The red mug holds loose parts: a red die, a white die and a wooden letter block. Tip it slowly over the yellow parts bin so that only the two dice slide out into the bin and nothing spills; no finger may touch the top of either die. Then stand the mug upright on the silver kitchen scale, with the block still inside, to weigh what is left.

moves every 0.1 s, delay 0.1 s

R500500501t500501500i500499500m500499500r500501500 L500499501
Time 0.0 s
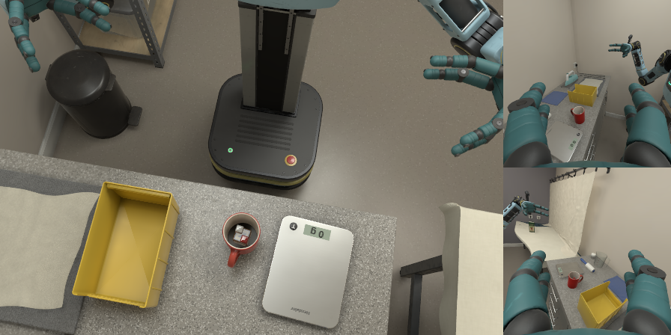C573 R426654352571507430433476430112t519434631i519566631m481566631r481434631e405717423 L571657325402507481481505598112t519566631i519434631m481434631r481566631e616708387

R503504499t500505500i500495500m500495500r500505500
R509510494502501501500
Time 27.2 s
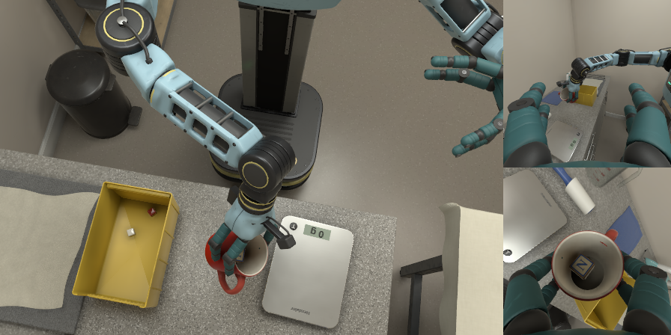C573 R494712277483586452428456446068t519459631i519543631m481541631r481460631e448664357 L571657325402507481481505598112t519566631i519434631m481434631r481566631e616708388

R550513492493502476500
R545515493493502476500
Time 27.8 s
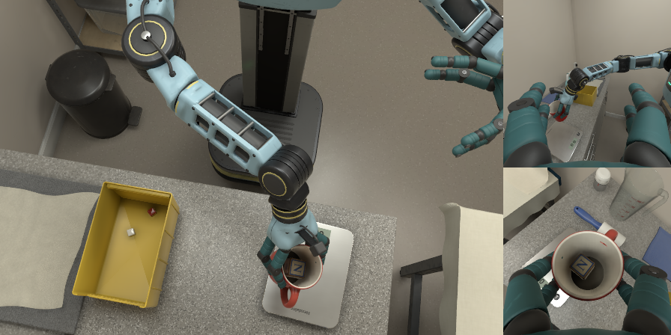C573 R519719272516580442414483453068t519459631i519543631m481541631r481460631e455672358 L571657325402507481481505598112t519566631i519434631m481434631r481566631e616708388

R523544498495501484500
R515545500496500490500
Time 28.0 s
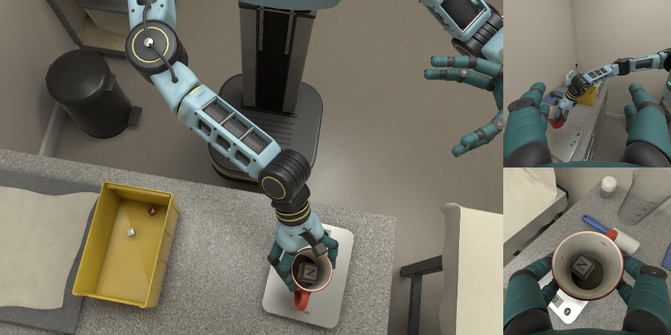C573 R524725271525575439412492454068t519459631i519543631m481542631r481460631e456677359 L571657325402507481481505598112t519566631i519434631m481434631r481566631e616708388

R508541501498500495500
R503531502
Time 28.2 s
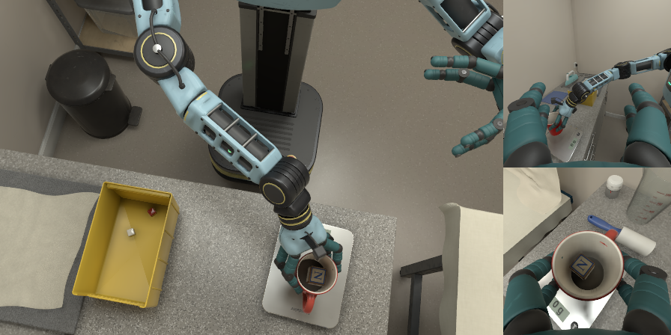C573 R528732270530572438411498454068t519459631i519543631m481542631r481460631e459682360 L571657325402507481481505598112t519566631i519434631m481434631r481566631e616708388

R500521503
R499511503
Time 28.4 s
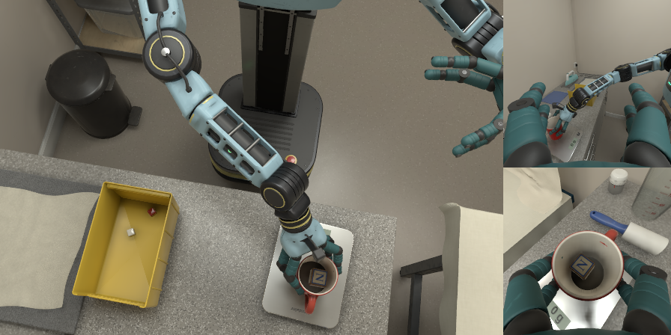C573 R529738270531571437411499454068t519459631i519543631m481542631r481460631e461684361 L571657325402507481481505598112t519566631i519434631m481434631r481566631e616708388

hold
hold
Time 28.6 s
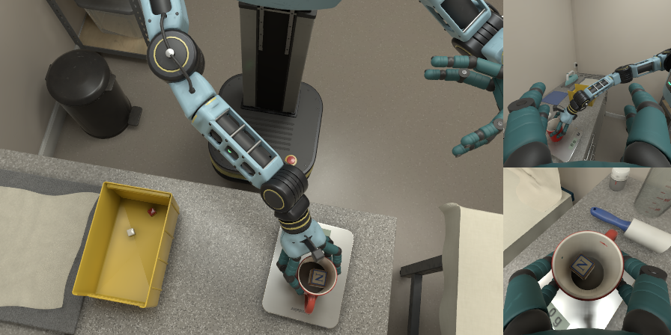C573 R529741270531571437411499454068t519459631i519543631m481542631r481460631e463686362 L571657325402507481481505598112t519566631i519434631m481434631r481566631e616708388

hold
hold
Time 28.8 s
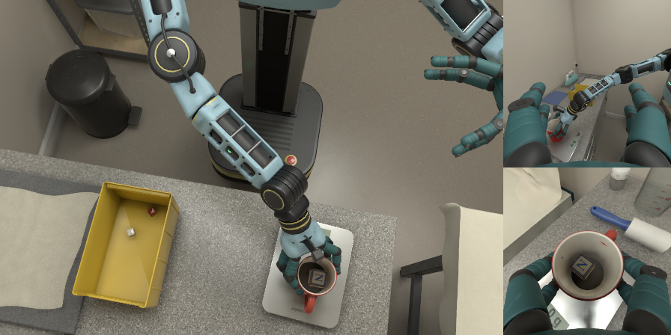C573 R529742270531571437411499454068t519459631i519543631m481542631r481460631e463686362 L571657325402507481481505598112t519566631i519434631m481434631r481566631e616708388

R498499503
R498501503
R498503502
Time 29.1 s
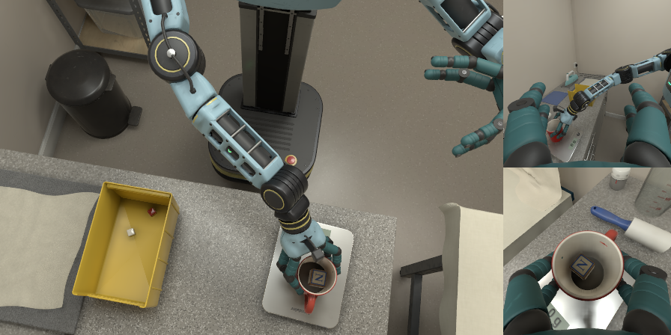C573 R529742270531571437411499454068t519459631i519543631m481542631r481460631e463686362 L571657325402507481481505598112t519566631i519434631m481434631r481566631e616708388

R499504502
R499504502
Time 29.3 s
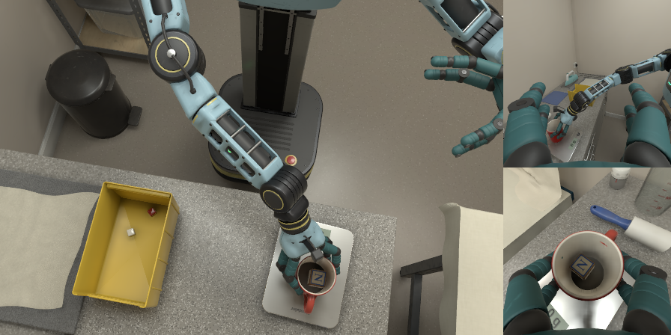C573 R529743270531571437411499454068t519459631i519543631m481542631r481460631e463686362 L571657325402507481481505598112t519566631i519434631m481434631r481566631e616708388

R499504502
R499504503
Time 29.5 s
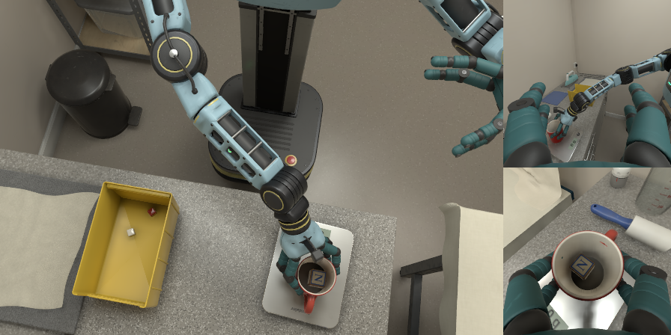C573 R529744270531571437411499454068t519459631i519543631m481542631r481460631e464686362 L571657325402507481481505598112t519566631i519434631m481434631r481566631e616708388

R499504503
R498498502
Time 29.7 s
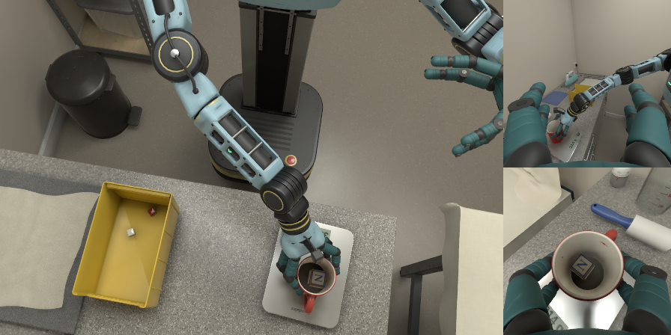C573 R529744270532571437411499454068t519459631i519543631m481542631r481460631e464687363 L571657325402507481481505598112t519566631i519434631m481434631r481566631e616708388

hold
hold
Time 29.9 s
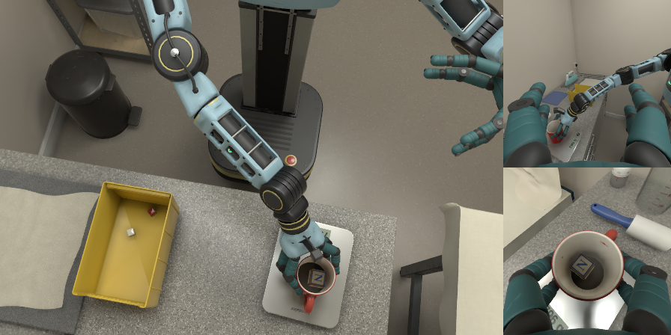C573 R529744270532571437411499454068t519459631i519543631m481542631r481460631e464687363 L571657325402507481481505598112t519566631i519434631m481434631r481566631e616708388

hold
hold
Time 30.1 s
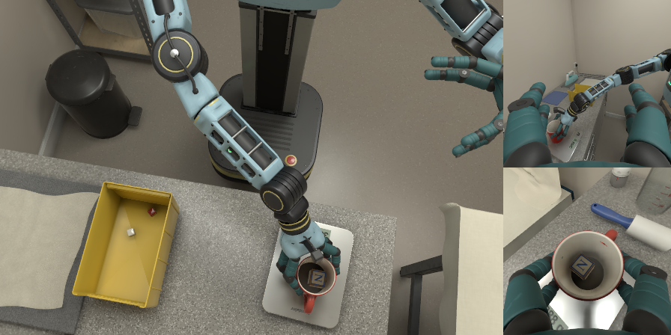C573 R529744270532571437411499454068t519459631i519543631m481542631r481460631e464687362 L571657325402507481481505598112t519566631i519434631m481434631r481566631e616708388

hold
R499499502t500512500i500482499m500481498r500518498
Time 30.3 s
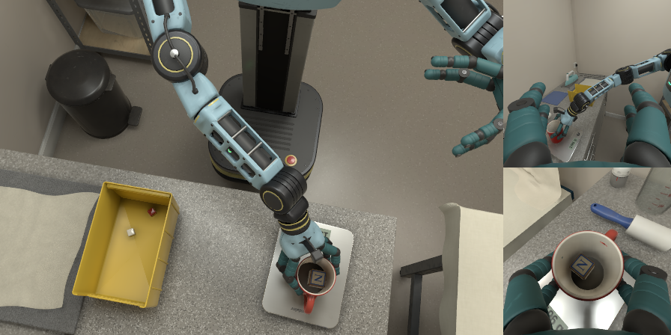C573 R529744270532571437411499454068t519459631i519543631m481542631r481460631e464687362 L571657325402507481481505598112t519566631i519434631m481434631r481566631e616708388

Rt500501500i500498500m500498500r500502500
Rt500498500i500502500m500502500r500498500
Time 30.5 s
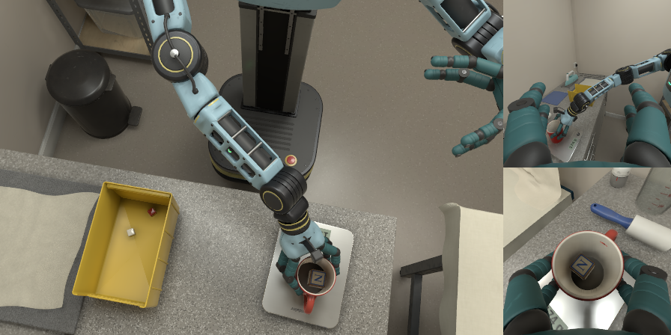C573 R529744270532571437411499454069t519458631i519544631m481542631r481459631e464687362 L571657325402507481481505598112t519566631i519434631m481434631r481566631e616708388

Rt500496500i500504500m500504500r500496500
Rt500491500i500508500m500508500r500491500
